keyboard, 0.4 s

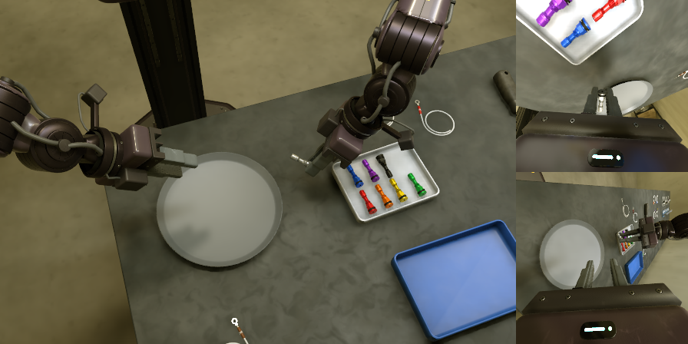R -112 659 374, 70 67 24, 69 -73 5, 30. L 110 756 433, -46 88 -13, -27 -28 -92, 15. Base. Camera 824, 1 88 48, 100 -1 0

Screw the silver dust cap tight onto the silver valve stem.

R> a8 r6 s3 L> d110 f9 w16 k3 e36 l21 x15
